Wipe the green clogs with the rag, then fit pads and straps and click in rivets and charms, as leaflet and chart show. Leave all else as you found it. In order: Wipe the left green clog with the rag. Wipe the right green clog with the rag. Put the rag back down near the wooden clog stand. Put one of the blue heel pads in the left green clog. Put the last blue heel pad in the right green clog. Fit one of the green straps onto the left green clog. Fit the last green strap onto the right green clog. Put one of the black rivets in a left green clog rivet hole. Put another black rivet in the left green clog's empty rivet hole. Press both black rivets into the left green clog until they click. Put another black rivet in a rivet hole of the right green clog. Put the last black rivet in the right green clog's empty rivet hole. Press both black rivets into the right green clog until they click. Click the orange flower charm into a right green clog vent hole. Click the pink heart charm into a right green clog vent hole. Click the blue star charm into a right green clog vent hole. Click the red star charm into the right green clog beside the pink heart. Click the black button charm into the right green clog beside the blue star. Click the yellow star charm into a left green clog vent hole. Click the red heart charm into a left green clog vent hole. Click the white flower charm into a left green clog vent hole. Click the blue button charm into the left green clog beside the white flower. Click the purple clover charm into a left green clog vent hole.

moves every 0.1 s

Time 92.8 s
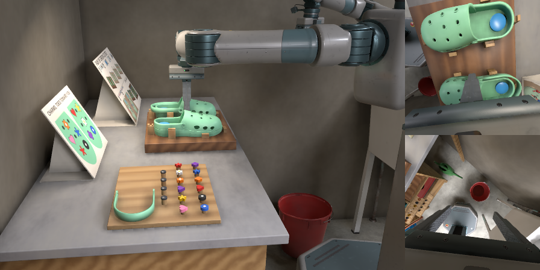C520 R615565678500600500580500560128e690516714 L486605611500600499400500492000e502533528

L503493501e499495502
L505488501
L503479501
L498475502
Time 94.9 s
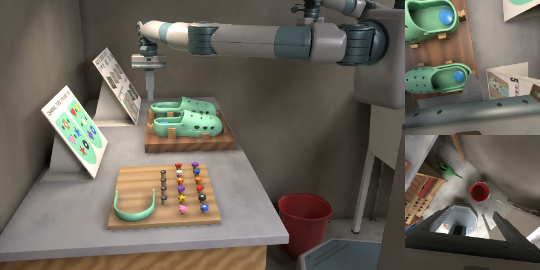C520 R615565678500600500580500560128e690516714 L450597620500600500400500492000e503530553

L503493476500495500500
L504490459501492500500
L505489448501490500500
L505490439500488500500
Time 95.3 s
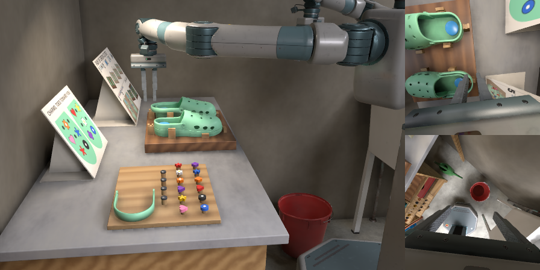C520 R615565679500600500580500560128e690516714 L450594609499600500401499484024e502529540

L505493435500487499500e502496442
L505495433500486499500
L506497433500484499500
L506498432500483500500
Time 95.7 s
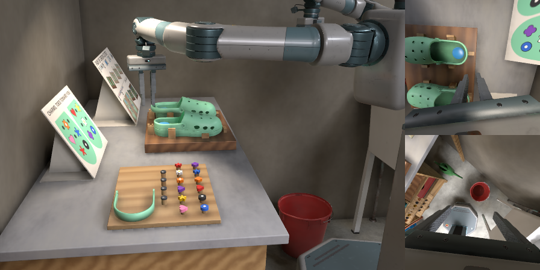C520 R615565679500600500580500560128e691516714 L452593587500600500405500468024e503528518

L506499433500483500500
L505500433500482499500
L506501433500481499500
L506502432500481499500
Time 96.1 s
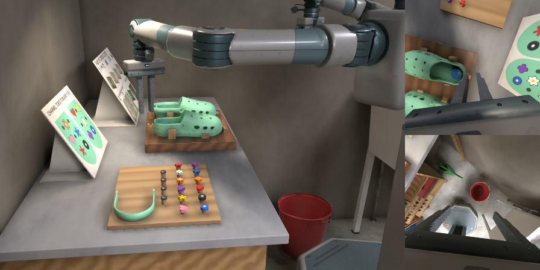C520 R615565678500600500580500560128e691516714 L453593564500600501414500449024e508530499

L506502432499481500500
L505503433499480500500
L505503433499480500500
L505504433500480500500
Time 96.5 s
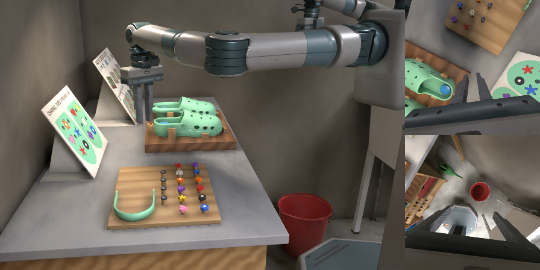C520 R616565678500600500580500560128e691516714 L454594542499600500428500430024e516532482

L506504432500480500500
L506505432500480500500
L505505433500480500500
Re498501500 L505506433500480500500e524505470
